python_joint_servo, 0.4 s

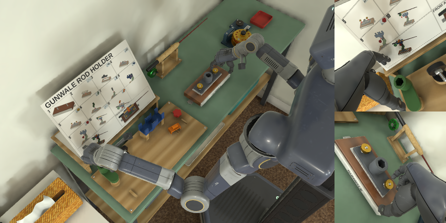R joints 75 20 -71 99 30 -70 -26, 476 -261 73, 3 -9 -100, 91 40 -1, 48, tips 15 5 124, 13 92 124, 7 44 74, -10 40 66, -21 39 59. L joints 53 38 -29 74 33 -74 -24, 549 449 130, 0 0 -100, -100 -1 0, 96, tips 16 12 123, 24 -106 124, 7 -106 125, -10 -40 66, -22 -39 60. Torso joints 663. Base. Camera 21 683 1252, 35 -42 -83, -77 -64 0
right.servo_j([1.317, 0.343, -1.245, 1.730, 0.517, -1.216, -0.460])
right.gripper.move(0.048)
right.move_thumb(0.015, 0.005, 0.124)
right.move_index(0.013, 0.092, 0.124)
right.move_middle(0.007, 0.044, 0.074)
right.move_ring(-0.010, 0.040, 0.066)
right.move_little(-0.021, 0.039, 0.059)
left.servo_j([0.931, 0.670, -0.498, 1.289, 0.582, -1.286, -0.418])
left.gripper.move(0.096)
left.move_thumb(0.016, 0.012, 0.123)
left.move_index(0.024, -0.106, 0.124)
left.move_middle(0.007, -0.106, 0.125)
left.move_ring(-0.010, -0.040, 0.066)
left.move_little(-0.022, -0.039, 0.060)
torso.move(0.663)
base.move(0.000, 0.000, 0.000)

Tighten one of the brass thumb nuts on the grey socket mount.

right.servo_j([1.164, 0.547, -1.157, 1.528, 0.848, -1.186, -0.605])
right.gripper.move(0.046)
right.move_thumb(0.015, 0.006, 0.124)
right.move_index(0.015, 0.089, 0.125)
right.move_middle(0.007, 0.044, 0.073)
left.servo_j([0.932, 0.669, -0.497, 1.291, 0.582, -1.288, -0.418])
left.move_index(0.024, -0.106, 0.125)
left.move_middle(0.007, -0.107, 0.125)
left.move_ring(-0.010, -0.041, 0.065)
left.move_little(-0.021, -0.039, 0.059)
